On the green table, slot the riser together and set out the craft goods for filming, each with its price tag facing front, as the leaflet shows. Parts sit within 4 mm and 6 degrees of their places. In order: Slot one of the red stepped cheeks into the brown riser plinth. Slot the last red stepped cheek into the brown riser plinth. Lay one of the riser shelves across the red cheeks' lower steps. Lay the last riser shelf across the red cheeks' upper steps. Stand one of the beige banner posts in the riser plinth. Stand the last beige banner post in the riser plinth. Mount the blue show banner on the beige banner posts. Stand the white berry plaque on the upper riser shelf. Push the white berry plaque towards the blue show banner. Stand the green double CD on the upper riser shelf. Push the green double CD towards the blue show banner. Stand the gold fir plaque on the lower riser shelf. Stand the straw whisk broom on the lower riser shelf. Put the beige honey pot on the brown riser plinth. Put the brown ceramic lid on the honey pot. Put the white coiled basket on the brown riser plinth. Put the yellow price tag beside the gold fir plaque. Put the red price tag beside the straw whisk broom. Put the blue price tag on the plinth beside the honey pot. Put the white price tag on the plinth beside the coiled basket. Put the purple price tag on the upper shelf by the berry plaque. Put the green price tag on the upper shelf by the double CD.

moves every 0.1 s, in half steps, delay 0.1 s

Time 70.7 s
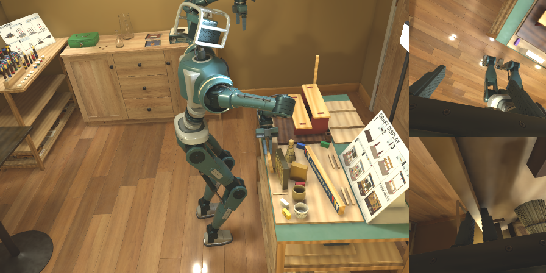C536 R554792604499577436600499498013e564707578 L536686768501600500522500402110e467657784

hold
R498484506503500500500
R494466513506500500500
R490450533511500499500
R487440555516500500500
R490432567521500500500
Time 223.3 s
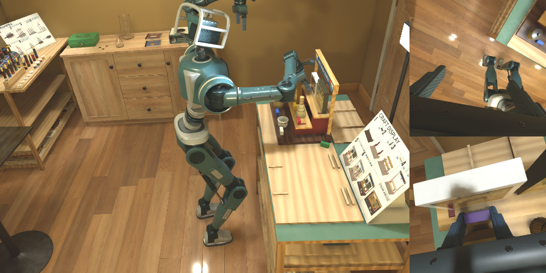C536 R621752691550587499496501400041e574713619 L536686768501600500522500402110e467657783

hold
R497510500
R497520500
R498522499
R500516500499500502510
R500510500499500502507
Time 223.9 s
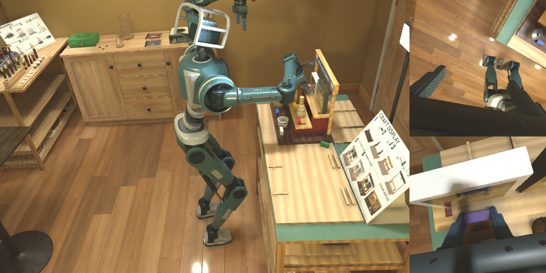C536 R620756691550587499496501400041e574715619 L536686768501600500522500402110e467657783

hold
hold
hold
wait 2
R489478501
R477458499
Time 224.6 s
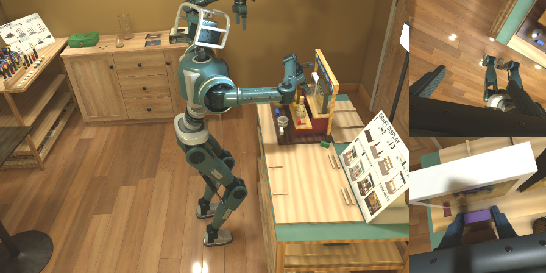C536 R620756691549587499496501400048e574715619 L536686768501600500522500402110e467657783

R472448492503506500500
R474446481509512502500
R474442457517524504500
R475440431523534507500
R476448414526542509500
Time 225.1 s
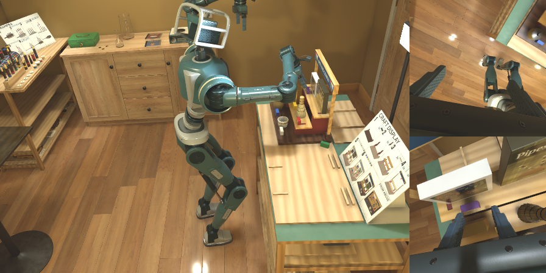C536 R613742685547588501483510402048e574710613 L536686768501600500522500402110e467657783

R480462407528548511503e486496417
R484480408529552512500e479492408
R487492410529552512500e473492408
R490504413528554513500e471506420
R492514414527554515500e469518426
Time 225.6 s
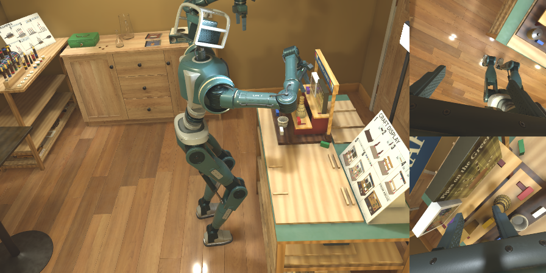C536 R609734660540592505441530425051e570708590 L536686768501600500522500402110e467657783

R495524420527554515500
R498528422527554515500
R503538426525556516500
R507544427523556517500
R511550428520554517500
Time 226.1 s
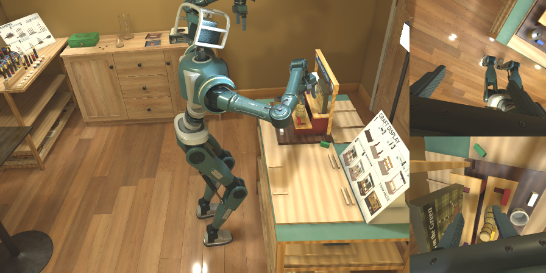C536 R609742639530595511409532473051e560714571 L536686768501600500522500402110e467657783

R514554431520554517500
R519562432520554517500
R525568434517554517500
R532574438515552516500
R537580445514548517500
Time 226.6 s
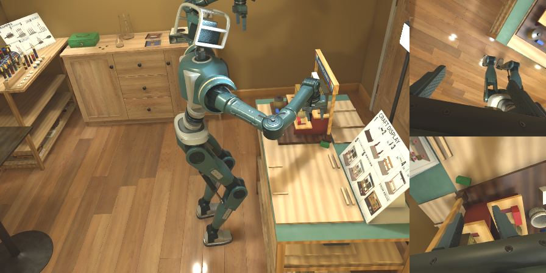C536 R614759621520597515405516526051e550721561 L536686768501600500522500402110e467657783

R539582452513544516500
R540578463510538513500
R532564478506526508500
R521548491505516504500
R508526499502508501500
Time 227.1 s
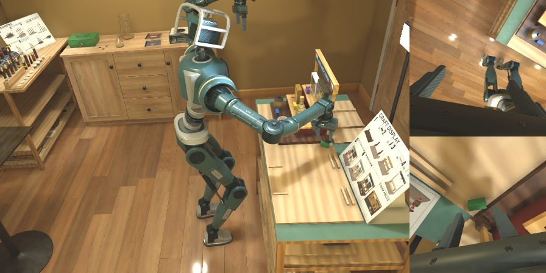C536 R624779611514597519418501557051e550727562 L536686768501600500522500402110e467657783

hold
hold
hold
R503522503
R505542507
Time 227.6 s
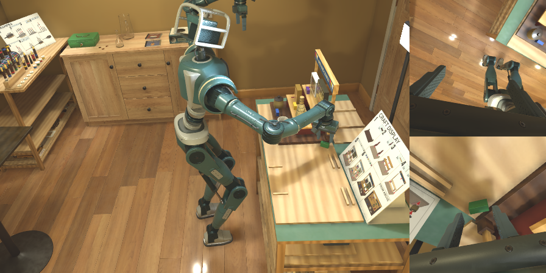C536 R624781611514597519419500559051e551728563 L536686768501600500522500402110e467657783

R503546508
R505536507500500500500
R503530505
R503522505
R502512501
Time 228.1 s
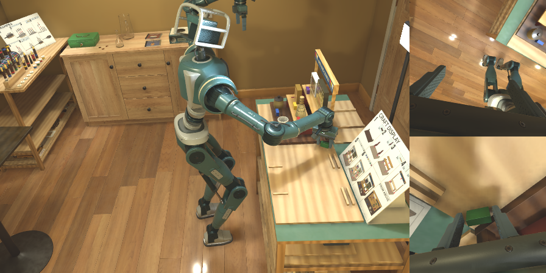C536 R626791613514597519419500559051e552732566 L536686768501600500522500402110e467657783

hold
hold
R500498500500500500487
hold
hold
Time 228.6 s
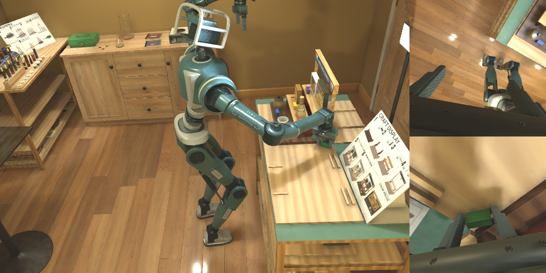C536 R626792613514597519419500559044e552733566 L536686768501600500522500402110e467657783

hold
R500500500500500500494
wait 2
R500478500500494500500
R496454499500484500500
R485438490500464500500
R476438479500446500500
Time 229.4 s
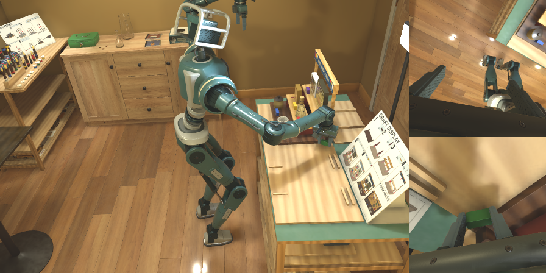C536 R625787613513597520416500554041e552731565 L536686768501600500522500402110e467657783

R468450473500434500500
R462466470500428500500
R461488469500426500500
R462508468500428500500
R468532470499432502500
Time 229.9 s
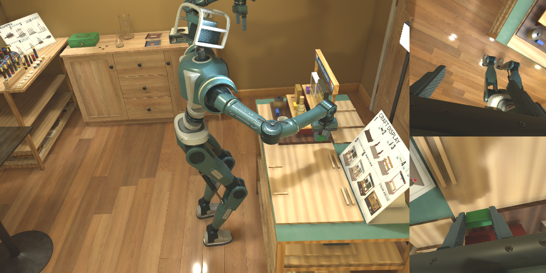C536 R617776606501597523400501497041e548726560 L536686768501600500522500402110e467657783

R474548478499442502500
R485550487500460500500
R494542495500478500500
R498526499
hold
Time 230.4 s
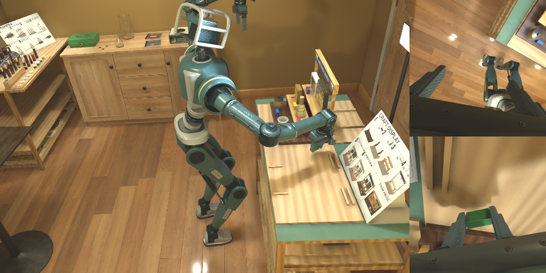C536 R611787600490597521411501454041e547729559 L536686768501600500522500402110e467657783

hold
hold
R498510499
R498520499500500497500
R500522500
R500516500500500500511
